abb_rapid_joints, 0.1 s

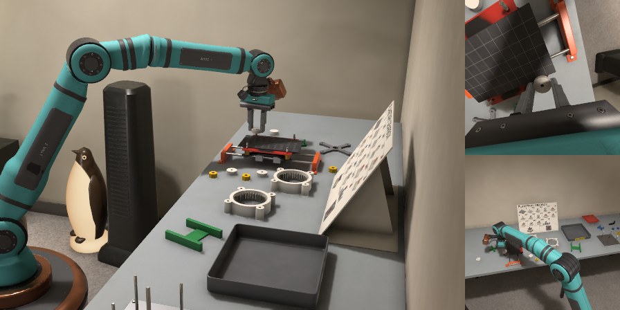R joints -7 25 74 0 81 -43, 902 97 91, 0 0 -100, -76 64 0, 33. Base. Camera 358 -1676 687, 23 91 -35, 97 -24 2
MoveAbsJ [-6.6,25.1,73.7,-0.1,80.9,-43.2], vmax, fine, tool0;
g_MoveTo 32.9;
Set_base [0.0,0.0,0.0];

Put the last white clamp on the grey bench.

MoveAbsJ [-6.1,23.5,73.8,-0.1,82.5,-29.3], vmax, fine, tool0;
g_MoveTo 27.4;
